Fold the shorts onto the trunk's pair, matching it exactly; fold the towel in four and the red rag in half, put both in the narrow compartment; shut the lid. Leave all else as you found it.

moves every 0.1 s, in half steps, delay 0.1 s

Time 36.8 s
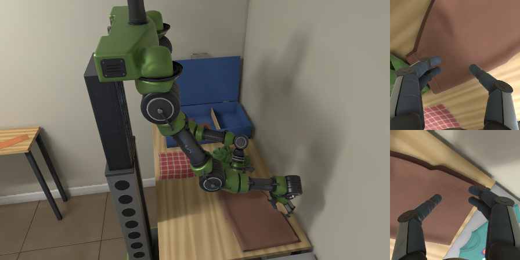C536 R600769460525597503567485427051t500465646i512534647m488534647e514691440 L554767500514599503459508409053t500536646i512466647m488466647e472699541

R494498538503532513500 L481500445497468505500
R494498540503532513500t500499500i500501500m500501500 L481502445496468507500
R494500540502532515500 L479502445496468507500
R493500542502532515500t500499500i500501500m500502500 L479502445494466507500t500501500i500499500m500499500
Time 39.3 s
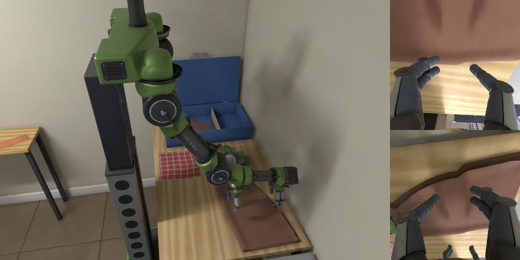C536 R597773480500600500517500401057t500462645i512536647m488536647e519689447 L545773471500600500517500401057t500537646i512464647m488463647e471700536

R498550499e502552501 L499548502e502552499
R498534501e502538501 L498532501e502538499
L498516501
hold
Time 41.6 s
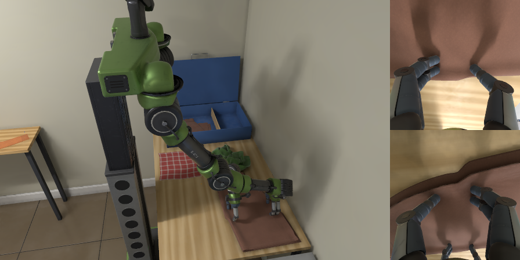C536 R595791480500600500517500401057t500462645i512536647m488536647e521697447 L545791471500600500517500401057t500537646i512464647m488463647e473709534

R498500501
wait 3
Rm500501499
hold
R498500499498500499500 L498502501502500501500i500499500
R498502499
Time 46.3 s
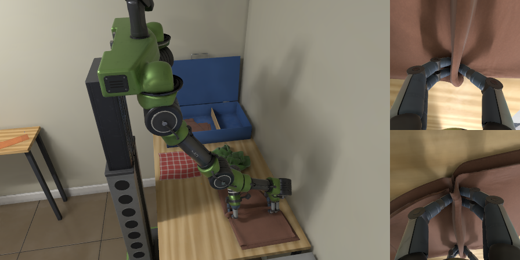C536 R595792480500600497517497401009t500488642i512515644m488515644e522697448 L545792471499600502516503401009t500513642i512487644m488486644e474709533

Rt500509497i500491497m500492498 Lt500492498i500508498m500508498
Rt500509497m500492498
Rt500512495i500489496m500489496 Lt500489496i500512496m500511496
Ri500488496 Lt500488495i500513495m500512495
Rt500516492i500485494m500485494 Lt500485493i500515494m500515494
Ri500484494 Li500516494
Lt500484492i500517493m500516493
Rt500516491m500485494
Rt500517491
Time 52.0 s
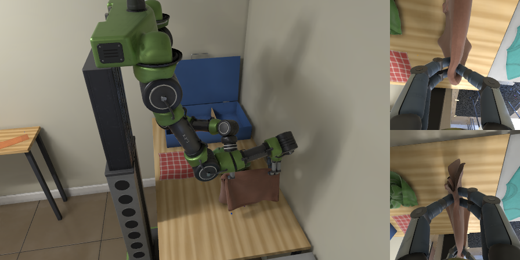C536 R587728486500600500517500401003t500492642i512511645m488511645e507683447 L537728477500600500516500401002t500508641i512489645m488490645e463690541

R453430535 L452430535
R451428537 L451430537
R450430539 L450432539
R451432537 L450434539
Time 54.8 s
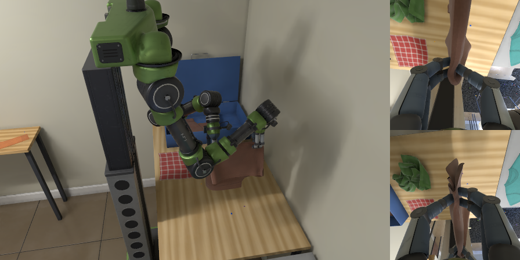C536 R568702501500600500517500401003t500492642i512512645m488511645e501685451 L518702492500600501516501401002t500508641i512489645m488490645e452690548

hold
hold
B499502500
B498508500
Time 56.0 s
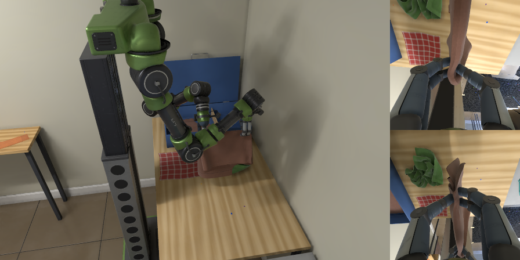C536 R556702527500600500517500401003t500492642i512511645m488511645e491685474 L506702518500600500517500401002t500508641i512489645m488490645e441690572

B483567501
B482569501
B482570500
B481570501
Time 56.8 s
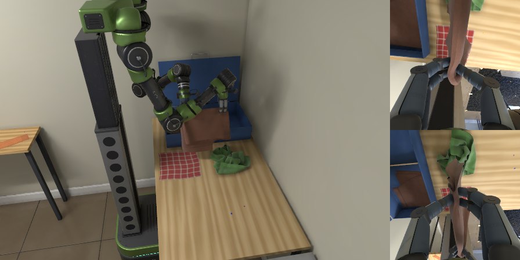C536 R531702584500600499517499402003t500492642i512512645m488511645e464685533 L481702575500600500517500401002t500508641i512489645m488490645e414690630

B486555501
B487549500
B489543500
R500498494 B490536500
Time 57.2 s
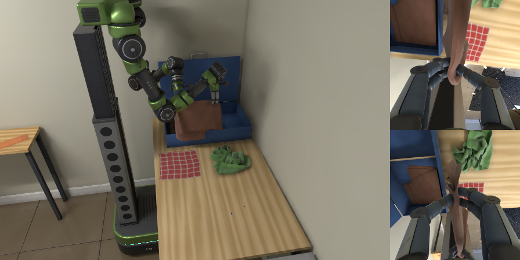C536 R523702602500600499518499402003t500492642i512511645m488511645e457685549 L473702593500600500517500401002t500508641i512489645m488490645e407690646

B493528501
B495520500
B497511500
hold
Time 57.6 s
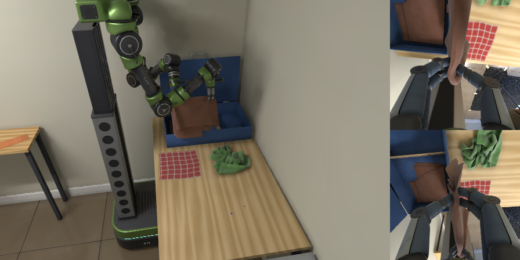C536 R518702612500600499518499402003t500492642i512512645m488511645e452685560 L468702603500600500517500402002t500508641i512489645m488490645e402690657

hold
Lt500483492
hold
hold
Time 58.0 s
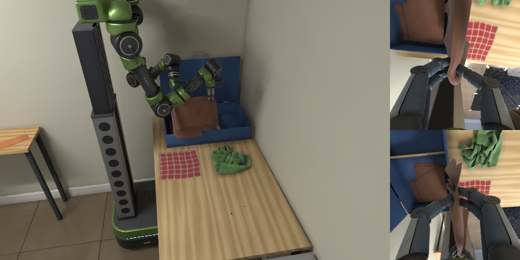C536 R519702611500600500518500402003t500492642i512512645m488511645e452685561 L468702602500600500517500402002t500508641i512489645m488490645e402690658

hold
Li500518492m500517492
hold
hold
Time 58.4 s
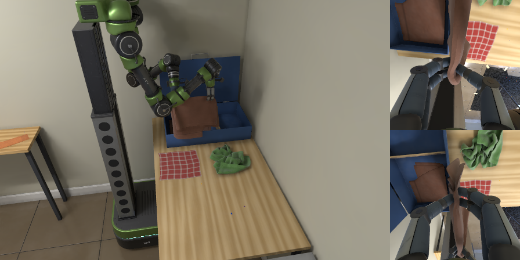C536 R518702612500600499518500402003t500492642i512512645m488511645e452685561 L468702603500600500517500402002t500508642i512489646m488490645e401690658

hold
Lt500483491
hold
hold
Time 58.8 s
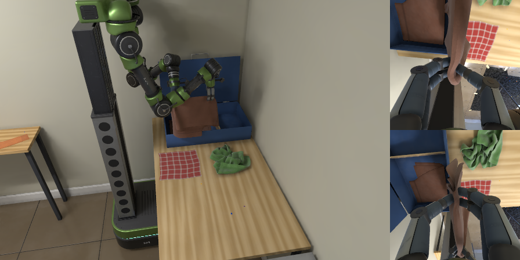C536 R518702611500600500518500402003t500492642i512512645m488511645e452685561 L468702602500600500517500402002t500508642i512489646m488490645e401690658

hold
hold
hold
hold
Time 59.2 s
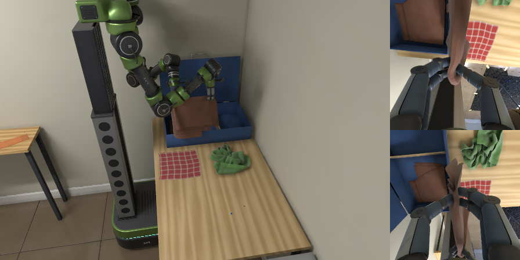C536 R518702612500600500518500402003t500492642i512511645m488511645e452685561 L468702603500600500517500402002t500508642i512489646m488490645e401690658

hold
hold
hold
hold
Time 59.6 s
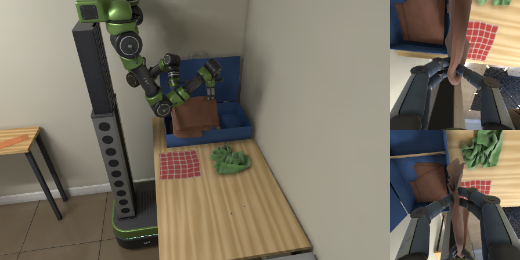C536 R518702611500600500518500402003t500492642i512512645m488511645e452685561 L468702602500600500517500402002t500508642i512489646m488490645e401690658

hold
hold
hold
hold
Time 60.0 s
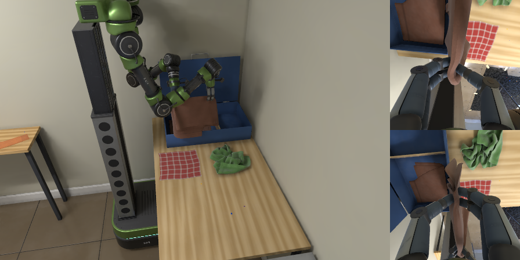C536 R518702611500600500518500402003t500492642i512512645m488511645e452685561 L468702603500600500517500402002t500508642i512489646m488490645e401690658

hold
hold
hold
hold
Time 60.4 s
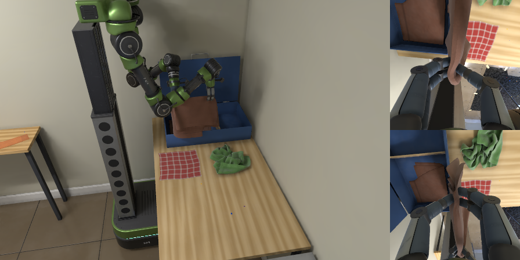C536 R518702611500600500518500402003t500492642i512512645m488511645e452685561 L468702603500600500517500402002t500508642i512489646m488490645e401690658

hold
hold
hold
hold
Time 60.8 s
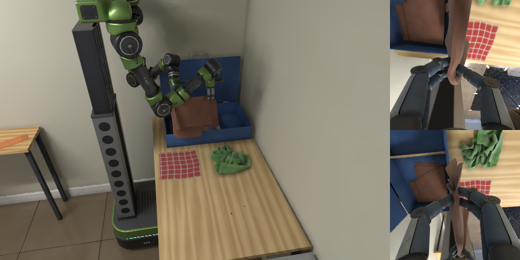C536 R518702611500600500518500402003t500492642i512512645m488511645e452685561 L468702603500600500517500402002t500508642i512489646m488490645e401690658

hold
hold
hold
hold
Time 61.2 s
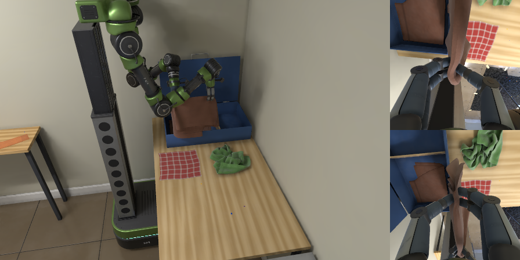C536 R518702611500600500518500402003t500492642i512512645m488511645e452685561 L468702603500600500517500402002t500508642i512489646m488490645e401690658

hold
hold
hold
hold
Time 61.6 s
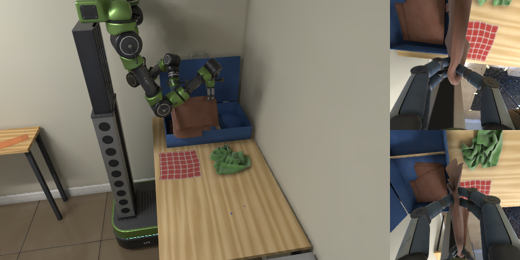C536 R518702611500600500518500402003t500492642i512512645m488511645e452685561 L468702603500600500517500402002t500508642i512489646m488490645e401690658

hold
hold
hold
hold
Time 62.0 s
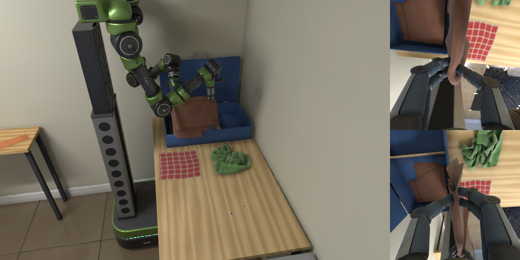C536 R518702611500600500518500402003t500492642i512512645m488511645e452685561 L468702603500600500517500402002t500508642i512489646m488490645e401690658

hold
hold
hold
hold
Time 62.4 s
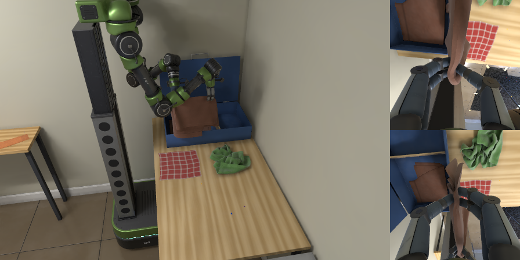C536 R518702611500600500518500402003t500492642i512512645m488511645e452685561 L468702603500600500517500402002t500508642i512489646m488490645e401690658

hold
hold
hold
hold
hold
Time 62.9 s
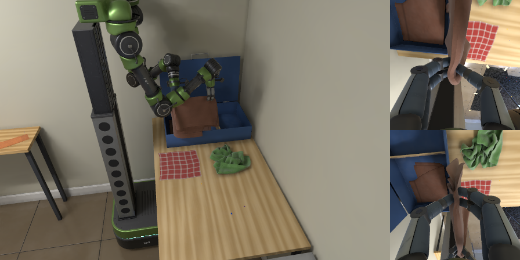C536 R518702611500600500518500402003t500492642i512512645m488511645e452685561 L468702603500600500517500402002t500508642i512489646m488490645e401690658

hold
hold
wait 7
R497496503 L497498505
R496496509 L495496511
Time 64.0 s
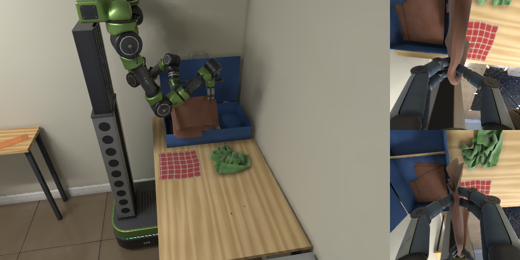C536 R518702611500600500518500402003t500492642i512512645m488511645e452685561 L468702603500600500517500402002t500508642i512489646m488490645e401690658

R495492519 L494492521
R492490529 L492488531
R489486541 L491486543
R490486547500502500500 L489486551
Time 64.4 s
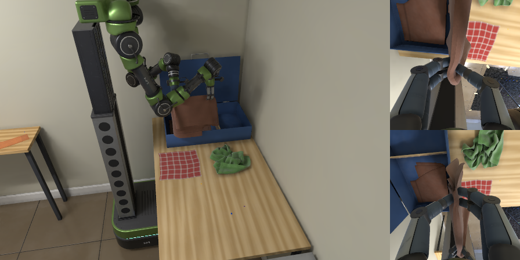C536 R518702614500600500518500402003t500492642i512512645m488511645e452685562 L468702605500600500517500401002t500508642i512489646m488490645e400690659

R488484553 L487486557
R489486557 L486486560500502500500
R489488557502500499500 L486488562
R487492557 L486492562
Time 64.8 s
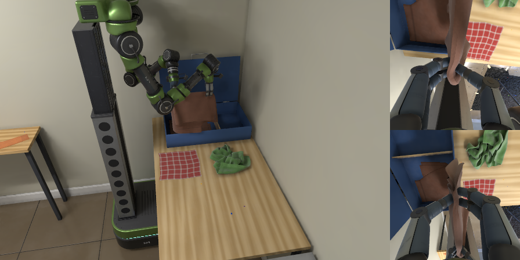C536 R517700622500600499517499401003t500492642i512512645m488511645e454683566 L466700614500600500517500401002t500508642i512489646m488490645e396690660

R487496557504500499500 L486496560504500499500
R487500557 L487502559509500498500
R487508559506502502500 L487508559516498496500
R488514563510500501500 L486514560523498492500
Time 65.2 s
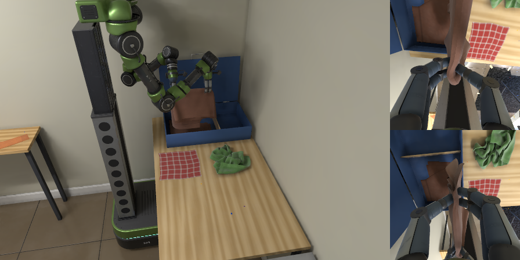C536 R515699632500600501517501401003t500492642i512512645m488511645e455682570 L464699625501600502517502401002t500508642i512489646m488490645e390689660

R487518565512500501500 L486520562532498490500
R487522567514500502500 L485524564536498489500
R486524569516500502500 L483526566538498489500
R486526569518500503500 L483526566538496489500
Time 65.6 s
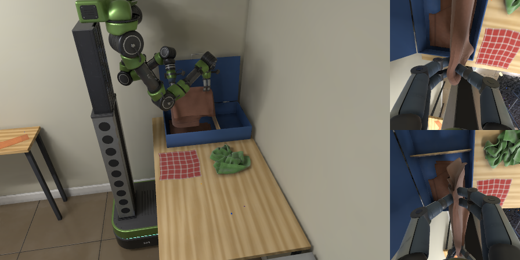C536 R513702641499600506517506402003t500492642i512512645m488511645e454682572 L463702634505599515518514403002t500508642i512489646m488490645e385688661

R486526569518500503500 L485526566538496489500
R486524569516500502500 L485524566536496491500
R486524569516500502500 L484524568533496492500
R484522570518500503500 L484524568531496492500
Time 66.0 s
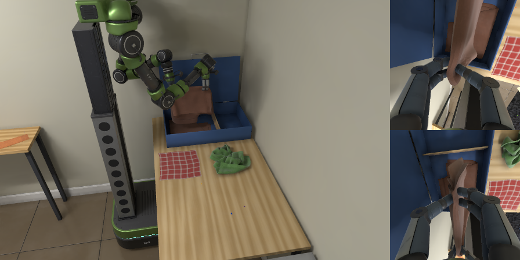C536 R511706653497599514516515402003t500492642i512511645m488511645e454681574 L461706645509593535521532408002t500508641i512489646m488490645e377686665

R485524571518500503500 L484524570529494493500
R485522573520500501500 L484524570529494493500
R485522571518500501500i500484493 L485522571527494493500
R486520569518500503500 L486522569526496495500
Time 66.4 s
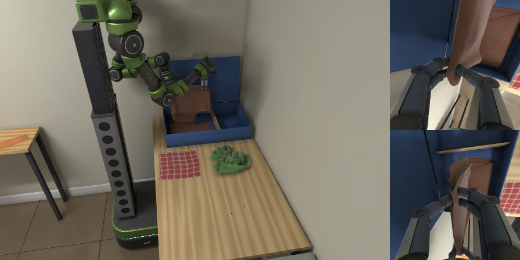C536 R509710665496597523516523404002t500492641i512511645m488511645e454680577 L459710657512586549525545414002t500508641i512489646m488490645e370683666

R488518563516500502500 L485520564522496495500
R487516557514500502500 L487516559517496498500
R489512551512500501500 L489512551513496499500
R490508547510500501500 L488510546511498499500
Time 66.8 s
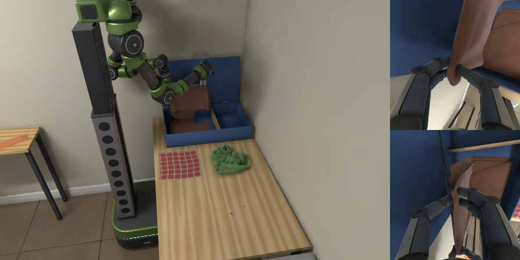C536 R508714676494595531516532407002t500492641i512511645m488511645e454679580 L457714668512579560528555421001t500508641i512489646m488490645e363681665

R491508543510502501500 L489508543508498500500
R491508543 L489508543506498500500
R489506541508500500500 L491506541506498500500
R491504541 L491506541
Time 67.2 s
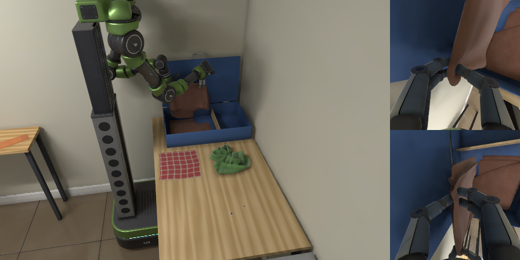C536 R506715683494593536515537408002t500492641i512511645m488511645e455678583 L456715676511577563529558424001t500508641i512489646m488490645e360679660

R492504537508500502500 L490506539506498500500
R491504535 L491504535
R492504531506500502500 L492504531
R492502529 L492502529504500501500
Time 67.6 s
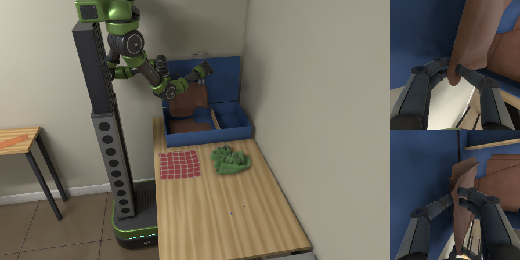C536 R505717691493592539515540410002t500492641i512511645m488511645e456675587 L454717683511575565530560426001t500508641i512489646m488490645e358678652

R494504523504500499500 L493502525
R494500521 L495500519504500501500
R496500515 L496500514
R496498509502500501500 L496500509
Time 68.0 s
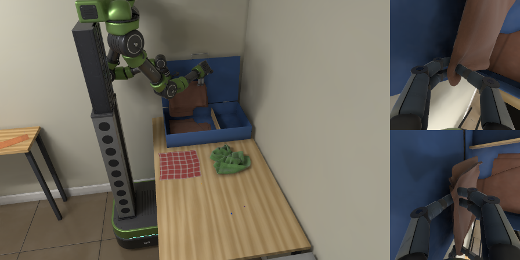C536 R504717695493591541515541410002t500492641i512511645m488511645e456674589 L454717687510574566530561427001t500508641i512489646m488490645e359678649

R497500503502500501500
hold
hold
hold
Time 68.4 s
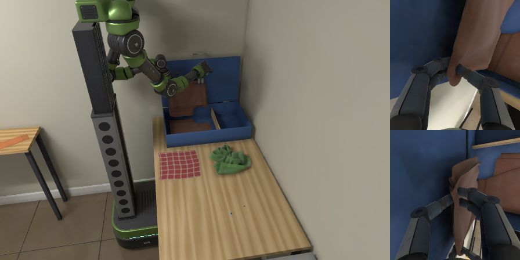C536 R504718696493591541515542411002t500492641i512511645m488511645e456674590 L453718689510574567530562427001t500508641i512489646m488490645e359678648

hold
hold
R499498496
hold
hold
R499496496
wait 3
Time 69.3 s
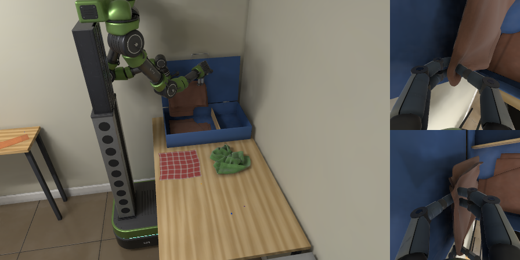C536 R504717696493591542515542411002t500492641i512511645m488511645e456674590 L453718689510574567530562427001t500508641i512489646m488490645e359678648

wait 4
R499500498502500501500 L498500499
R498504499506500502500 L498502501
R497510503510500501500 L497508503
R497514505512500501500 L496512507
R496518507516500502500 L496518509
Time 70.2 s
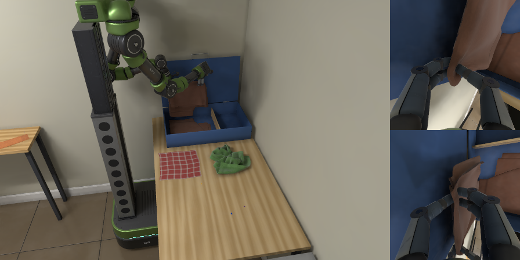C536 R504718696492590544515544411002t500492641i512511645m488511645e456674589 L453718689510574567530562427001t500508641i512489646m488490645e359678647

R496520507516500502500 L496520509
R498520508516500502500 L496520507
R499520504514500502500 L497520505
R500516500 L498516499
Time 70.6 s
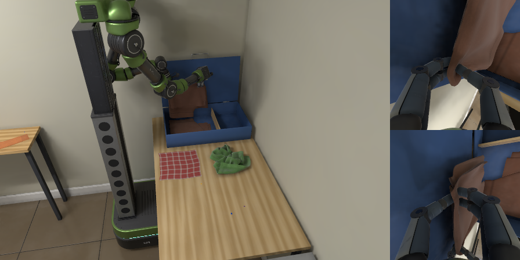C536 R504721698491586550514551415002t500492641i512511645m488511645e456674588 L453722691510574567530562427001t500508641i512489646m488490645e359678645

R500514494508500502500 L497514495
R499512487506500502500 L499512487
R501512482506500502500 L499512481
R502512478 L502510478
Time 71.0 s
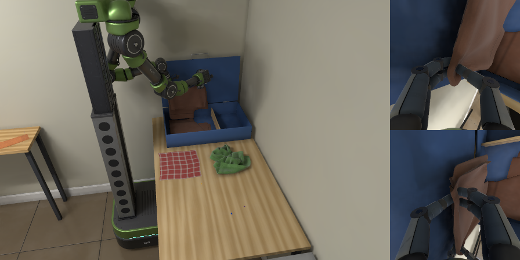C536 R504725698490583555514556418002t500492641i512511645m488511645e456675587 L453725691510574567530562427001t500508641i512489646m488490645e359678646

R502512476504500499500 L500510475
R503512474 L501512473
R501514473 L501514473
R503516474 L501518473
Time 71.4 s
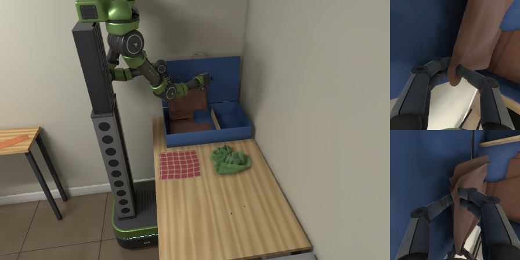C536 R504727695491582556514557419002t500492641i512511645m488511645e456676585 L454726688510574567530562427001t500508641i512489646m488490645e358678649

R503520474 L503520474
R503524472 L503524474498500501500
R503528472 L503528472
R504532470 L504530470496500501500
